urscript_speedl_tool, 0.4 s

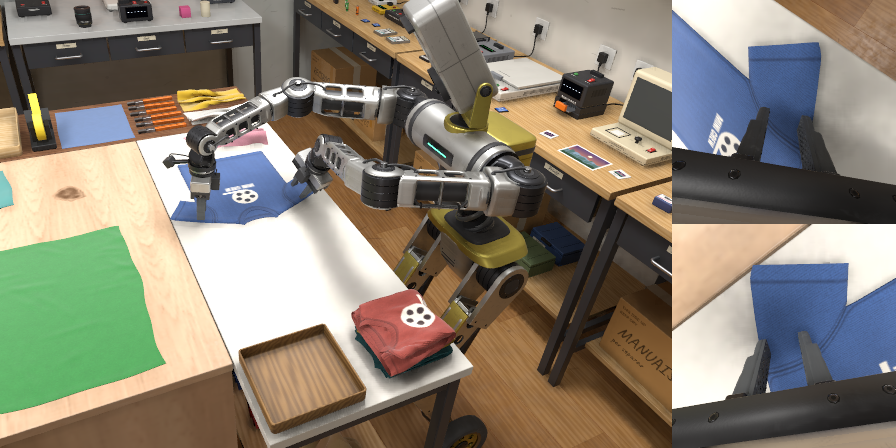R -309 887 1265, -9 100 -1, -10 0 99, 32. L -56 876 1381, -36 85 38, 59 53 -61, 32. Base. Camera 1767, 3 58 81, 100 -5 0

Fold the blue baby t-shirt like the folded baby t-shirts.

speedl(in_tool([0.000, 0.001, 0.007, 0.00, -0.01, 0.00]), a=5) # right
rq_move(181) # right
speedl(in_tool([0.001, 0.000, 0.005, 0.00, 0.00, 0.00]), a=5) # left
rq_move(180) # left
set_base([0.000, 0.000, 0.000])
